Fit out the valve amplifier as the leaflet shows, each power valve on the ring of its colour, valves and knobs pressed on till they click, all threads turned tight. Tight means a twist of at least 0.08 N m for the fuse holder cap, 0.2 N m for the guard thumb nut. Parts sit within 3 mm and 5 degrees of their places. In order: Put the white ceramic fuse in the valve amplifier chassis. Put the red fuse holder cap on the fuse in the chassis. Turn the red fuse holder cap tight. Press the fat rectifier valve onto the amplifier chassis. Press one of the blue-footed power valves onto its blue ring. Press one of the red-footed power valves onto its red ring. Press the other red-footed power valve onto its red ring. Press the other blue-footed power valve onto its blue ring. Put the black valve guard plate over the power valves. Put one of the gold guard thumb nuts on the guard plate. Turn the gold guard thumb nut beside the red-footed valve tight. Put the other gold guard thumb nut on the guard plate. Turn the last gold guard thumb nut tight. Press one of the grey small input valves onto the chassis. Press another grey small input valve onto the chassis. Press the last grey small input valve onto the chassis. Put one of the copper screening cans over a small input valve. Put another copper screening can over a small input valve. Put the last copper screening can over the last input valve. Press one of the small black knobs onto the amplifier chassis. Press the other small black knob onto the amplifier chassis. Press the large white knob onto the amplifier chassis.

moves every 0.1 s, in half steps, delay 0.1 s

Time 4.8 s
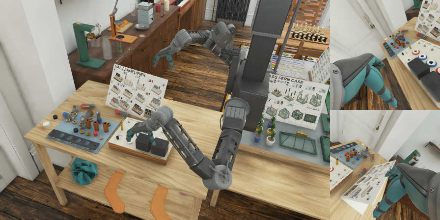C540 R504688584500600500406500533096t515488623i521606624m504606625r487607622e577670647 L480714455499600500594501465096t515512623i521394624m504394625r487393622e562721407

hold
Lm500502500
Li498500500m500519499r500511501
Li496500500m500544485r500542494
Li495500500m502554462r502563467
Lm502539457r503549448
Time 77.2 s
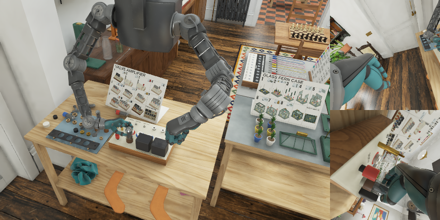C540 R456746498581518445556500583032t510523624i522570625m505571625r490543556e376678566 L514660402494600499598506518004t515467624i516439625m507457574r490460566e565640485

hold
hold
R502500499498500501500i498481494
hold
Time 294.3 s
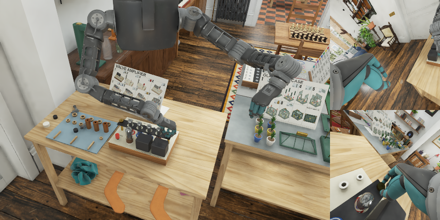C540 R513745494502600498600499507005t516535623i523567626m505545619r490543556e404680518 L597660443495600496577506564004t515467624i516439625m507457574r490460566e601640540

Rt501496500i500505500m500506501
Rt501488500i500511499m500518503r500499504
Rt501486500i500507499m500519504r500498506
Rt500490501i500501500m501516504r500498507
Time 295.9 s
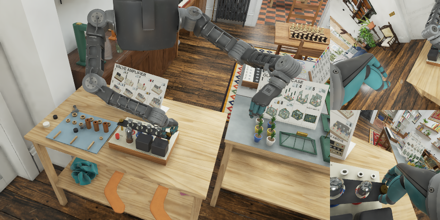C540 R513745497500600499571501571036t515521624i524573625m506572625r490540566e418674510 L597660443495600496577506564004t515467624i516439625m507457574r490460566e601640540

R500500500500482500500
hold
hold
Rt500504500i500496500m500496500
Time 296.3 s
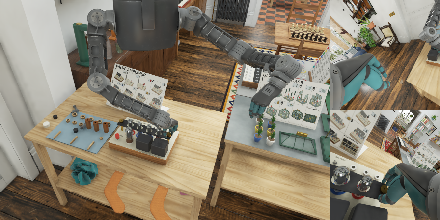C540 R513745497500600499556501583036t515521624i524573625m506573626r490540566e424672508 L597660443495600496577506564004t515467624i516439625m507457574r490460566e601640540

Rt500505500i500495500m500494500
Rt500505500i500495500m500494500
Rt500504500i500495500m500494500
Rt500504500i500495500m500494500
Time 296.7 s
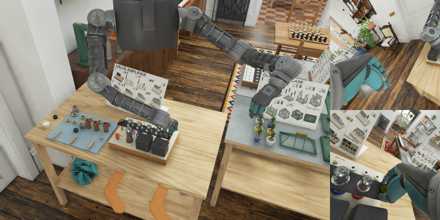C540 R513745497500600499556501583026t515526624i524567625m506566626r490540566e424672508 L597660443495600496577506564004t515467624i516439625m507457574r490460566e601640540

Rt500504500i500495500m500494500
Rt500499500i500495500m500499499
Ri500495500m500500499
Rt500505499i500498500m500496499
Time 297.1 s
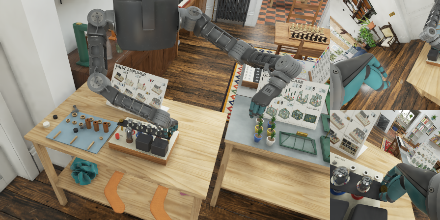C540 R513745497500600499556501583021t515526625i524562626m506564626r490540566e424672508 L597660443495600496577506564004t515467624i516439625m507457574r490460566e601640540

Rt501518495i498493497m499490496r500500498
Rt502526492i498489496m499486495r500500497
Rt502524492m499487494r500500497
Ri498489496r500500497
Rm500487494r500500497
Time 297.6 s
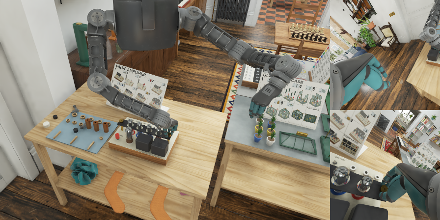C540 R513745497500600499556501583017t515529624i524560625m506563626r490540563e424673508 L597660443495600496577506564004t515467624i516439625m507457574r490460566e601640540

Rr500500497
hold
R500500500500514500500i498490496r500501497
R500500500500530500500
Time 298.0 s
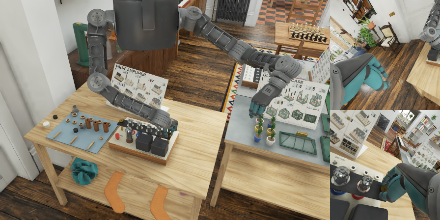C540 R513745497500600499557501582017t515529624i524560625m507563626r490540559e424673508 L597660443495600496577506564004t515467624i516439625m507457574r490460566e601640540

R500500500500538500500t503526491i498489496m499485494
R502500499500542500500t505529489i498488495m499483492r500501499
R502500499499542498500t507532487i498486494m499481491
R503500501499542498500t509532487i497487495r500501499
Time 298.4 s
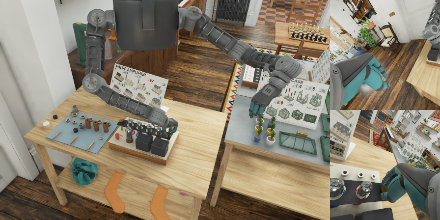C540 R513745498499600500577501564017t511530624i524559625m507563626r490542557e417675510 L597660443495600496577506564004t515467624i516439625m507457574r490460566e601640540

R503500501500542500500r500501499
R502500499500542500500t512532487i497489496m497481491e470506508
R502500499500534500500t515532487
R502498496498522501500
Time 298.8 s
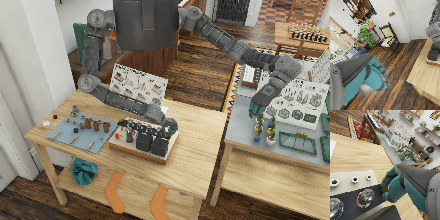C540 R513745498500600500592500539015t506530623i524557624m507563625r490543556e410677513 L597660443495600497577506564004t515467624i516439625m507457574r490460566e601640540

R503498498498516501500t519532487m498480491
R502500499500498500500
Rt521532487
hold
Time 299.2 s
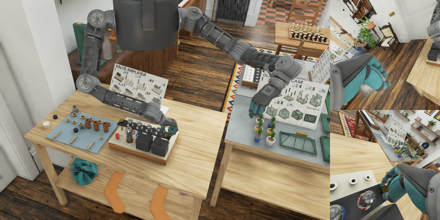C540 R513745498500600500594500535014t506531623i525557624m503563625r490543556e408677514 L597660443495600496577506564004t515467624i516439625m507457574r490460566e601641540

R502500499500502500500t521532486i496489495m502482491
hold
Rt517527490i497491496m502485493
Rt507510498i499496499m501494498
Rt500499500i501500500m499500500
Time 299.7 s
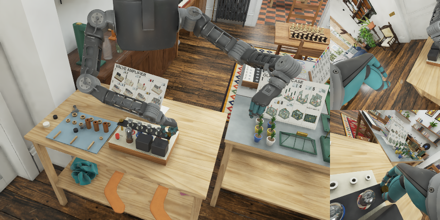C540 R513745498500600500593500536015t507530623i525558624m504563625r490543556e408677513 L597660443495600496577506564004t515467624i516439625m507457574r490460566e601641540

Rt500497500i500502500m499502500
Rt501496500i500505500m499504500
R500500500t505492500i501512500m500511500r500498504
Rt507493501i499513500m502507500r500497506
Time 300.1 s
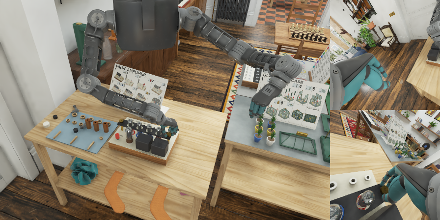C540 R513745498500600500594500535021t506527623i525561625m503565626r490543556e408677513 L597660443495600496577506564004t515467624i516439625m507457574r490460566e601641540

Rt506497501i498508501m502503500r500498507
Rt504500501i498502501m502499500r500500506
Rt502502500r500500504
hold
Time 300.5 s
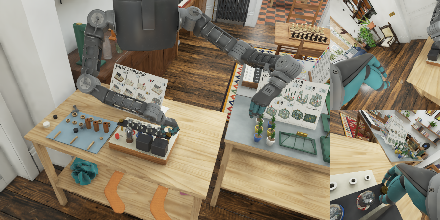C540 R513745498500600500594500535036t513521625i524572626m505572626r490540564e408677514 L597660443495600496577506564004t515467624i516439625m507457574r490460566e601641540

Rt501501500m501500500
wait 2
R500496500
R500488500
R500474500
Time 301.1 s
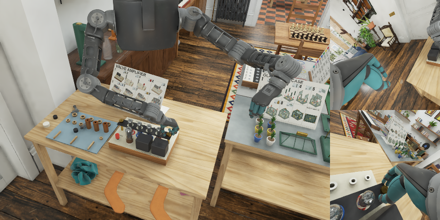C540 R513744498500600500594500535034t515522625i524572626m507571626r490540566e408677513 L597660443495600496577506564004t515467624i516439625m507457574r490460566e601641540

R500460500
R500442500
R500428500
R500424500
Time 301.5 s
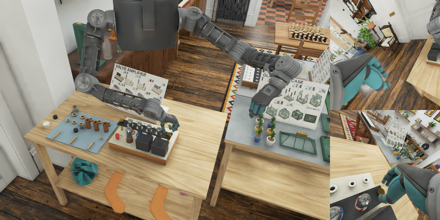C540 R513736498500600499594500535034t515522625i524572626m507571626r490540566e406675512 L597660443495600496577506564004t515467624i516439625m507457574r490460566e601641540

R500430500
R501446502
R503462501
R500480500
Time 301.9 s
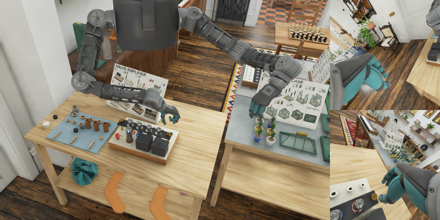C540 R513722498500600499594501535034t515522625i524572626m507571626r490540566e404672509 L597660443495600496577506564004t515467624i516439625m507457574r490460566e601641540

hold
hold
hold
B500500498
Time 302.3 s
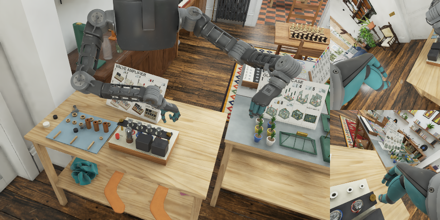C540 R513720498500600499594501535034t515522625i524572626m507571626r490540566e404671508 L597660443495600496577506564004t515467624i516439625m507457574r490460566e601641540

B500500492
B500500483
R500500500 B500500474
B500500464
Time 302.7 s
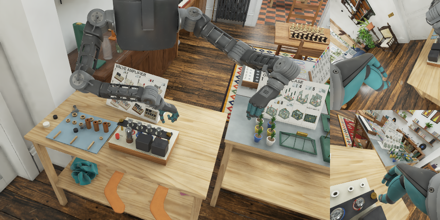C540 R510720497500600500595501532034t515522625i524572626m507571626r490540566e403671510 L592660439495600497579506561004t515467624i516439625m507457574r490460566e600641537

B500500455
B500500447
B500500440
B500500433
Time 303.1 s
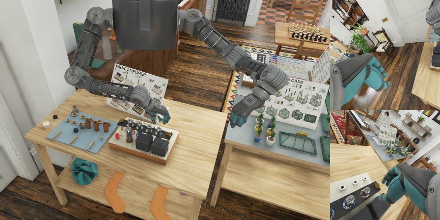C540 R498720494500600500598501518034t515522625i524572626m507571626r490540566e394671519 L571660425495600497587506550004t515467624i516439625m507457574r490460566e593640522

B500500427
B500500422
B500500419
B500500417
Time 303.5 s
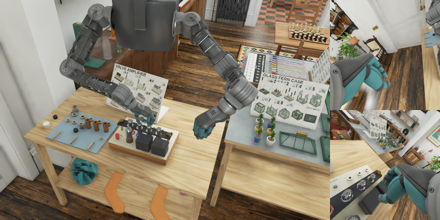C540 R477720491500600500600500497034t515522625i524572626m507571626r490540566e381671538 L534660409494600499595506530004t515467624i516439625m507457574r490460566e576640500

B500500416
B500500415
B500500416
B500500419
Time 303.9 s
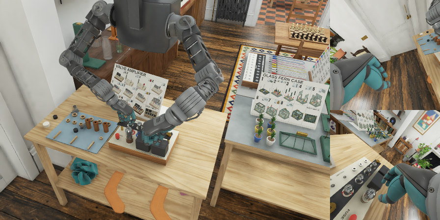C540 R453720494500600500596500472034t515522625i524572626m507571626r490540566e372671563 L488660400494600500600506506004t515467624i516439625m507457574r490460566e552640478

B500500422
B500500427
B500500432
B500500438
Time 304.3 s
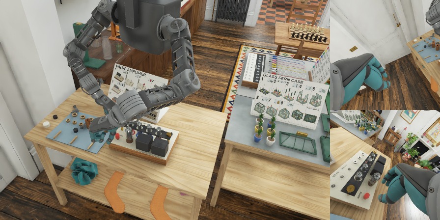C540 R433720502499600500588500452034t515522625i524572626m507571626r490540566e369671588 L447660403494600502598506484004t515467624i516439625m507457574r490460566e525640464

B500500445
B500500453
B500500462
B500500471
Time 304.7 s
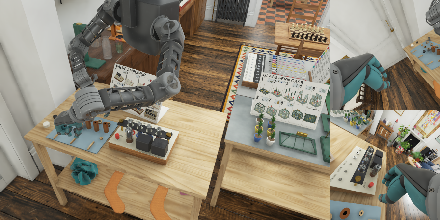C540 R421720510499600500579500439034t515522625i524572626m507571626r490540566e371671606 L419660409495600502595506469004t515467624i516439625m507457574r490460566e504640458

B500500481
B500500491
B500500495
B500500490
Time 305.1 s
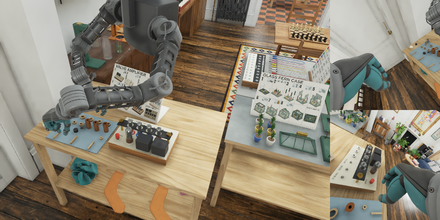C540 R417720513499600500576500435034t515522625i524572626m507571626r490540566e372671612 L410660413495600502593506464004t515467624i516439625m507457574r490460566e496640457

B500500480
B500500470
B500500461
B500500452
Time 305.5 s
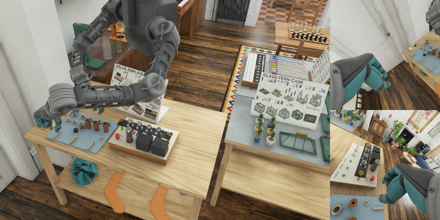C540 R412720517499600500572501430034t515522625i524572626m507571626r490540566e374671617 L399660417495600503591506458004t515467624i516439625m507457574r490460566e490641456

B500500444
B500500438
B500500432
B500500426
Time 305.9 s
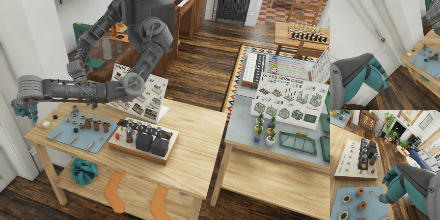C540 R401720528499600500559500419034t515522625i524572626m507571626r490540566e379671633 L372660433495600504582506444004t515467624i516439625m507457574r490460566e469640455

B500500421
B500500418
B500500417
B500500416
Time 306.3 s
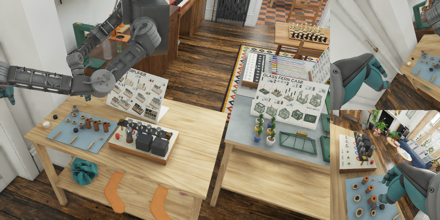C540 R390720548500600500539500408034t515522625i524572626m507571626r490540566e392671654 L339660461497600505567506426004t515467624i516439625m507457574r490460566e439640461

B500500416
B500500417
B500500420
B500500424
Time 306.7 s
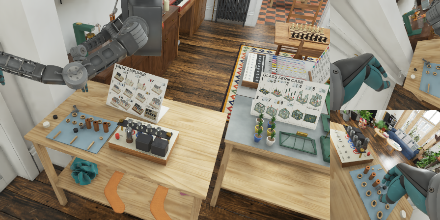C540 R383720570500600500516500401034t515522625i524572626m507571626r490540566e411671673 L312660498498600505547506412004t515467624i516439625m507457574r490460566e410640474

B500500429
B500500434
B500500441
B500500448
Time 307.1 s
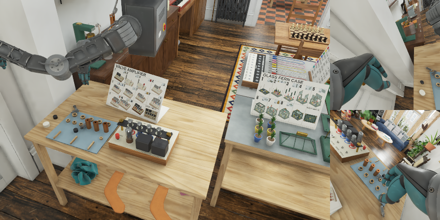C540 R381720589500600500495500400034t515522625i524572626m507571626r490540566e430671685 L298660534499600506529506404004t515467624i516439625m507457574r490460566e387640490

B500500457
B500500466
B500500475
B500500484
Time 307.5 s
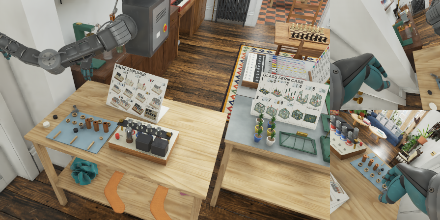C540 R382720601500600500484500401034t515522625i524572626m507571626r490540566e443671690 L293660555499600506517506402004t515467624i516439625m507457574r490460566e375640503

hold
hold
hold
hold
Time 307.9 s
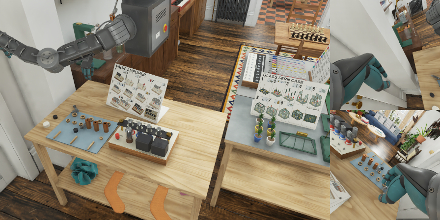C540 R382720602500600500482500402034t515522625i524572626m507571626r490540566e446671691 L292660559499600506515506401004t515467624i516439625m507457574r490460566e373640506

L501502502t500502500i499498500
L502514508499506503500t500510500i499490500
L505528516499512505500
L519552521498518508500
L537570520497522511500
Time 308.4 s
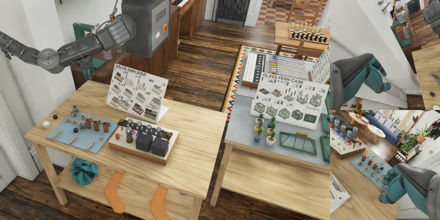C540 R382720602500600501482501402034t515522625i524572626m507571626r490540566e446671691 L292663560498600505511506401016t515475624i515431625m507457574r490460566e373642506

L553592520499528514500
L563604523500532516500
L565612524501534518500
L566614526501534518500
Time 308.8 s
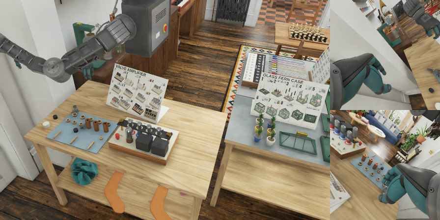C540 R382720602500600501482500402034t515522625i524572626m507571626r490540566e446671691 L302681565489599505492504400019t515477624i515429625m507457574r490460566e380652501

L565614524503534517500
L565612524504534519500
L565612524506534518500e544538483
L565614524506534518500
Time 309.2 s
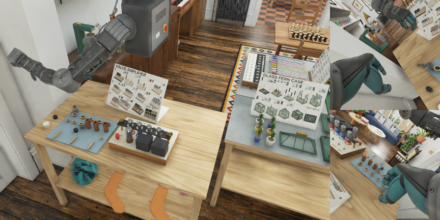C540 R382720603500600501482501402034t515522625i524572626m507571626r490540566e446671691 L315705570478597511467503406019t515477624i515429625m507457574r490460566e390663497

L564612522507534517500
L565614524507534517500
L564614522509534515500
L564612522511534514500
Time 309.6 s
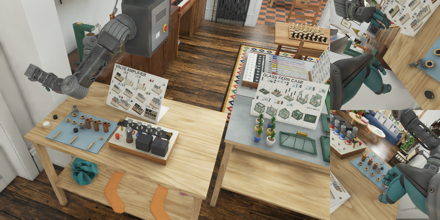C540 R382720602500600501482501402034t515522625i524572626m507571626r490540566e446671691 L328728576470593522445502417019t515477624i515429625m507457574r490460566e398671496

L564612522511534514500
L563610523511532514500
L556598520512530512500
L547584516511526510500
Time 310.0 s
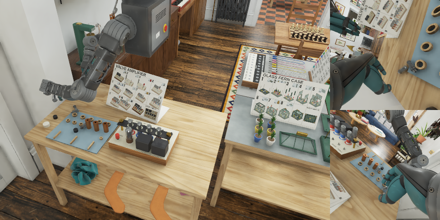C540 R382720603500600501482501402034t515522625i524572626m507571626r490540566e446671691 L341752581467587537426501433019t515477624i515429625m507457574r490460566e405679502

L532560511507518508500
L523540507505512504500
L511518503502506503500
L503506501
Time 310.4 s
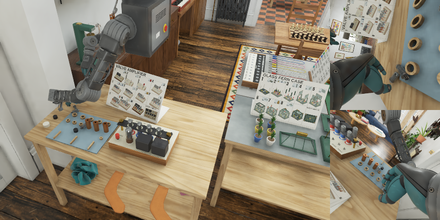C540 R382720603500600501482501402034t515522625i524572626m507571626r490540566e446671691 L349765584469583547417500444019t515477624i515429625m507457574r490460566e408684508

hold
hold
hold
hold
L499504503
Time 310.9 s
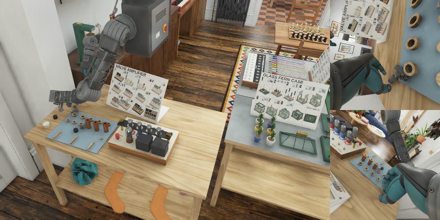C540 R382720603500600501482501402034t515522625i524572626m507571626r490540566e446671691 L349766584468582547417500444019t515477624i515429625m507457574r490460566e408684508

L500508507
L500516512
L500522512500498500500
L500526512
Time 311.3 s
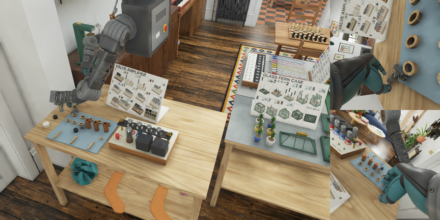C540 R382720602500600501482501402034t515522625i524572626m507571626r490540566e446671691 L349768586468582547417500444019t515477624i515429625m507457574r490460566e408685510

L500524507
L500518504
L500514500
hold
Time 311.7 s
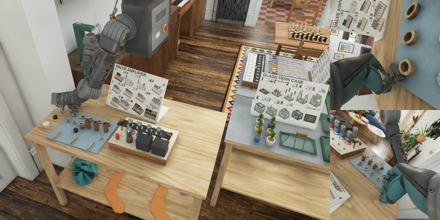C540 R382720603500600501482501402034t515522625i524572626m507571626r490540566e446671691 L349773587468582547417500444019t515477624i515429625m507457574r490460566e407686514

hold
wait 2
Lt500495500i500505500
hold
Li500505500
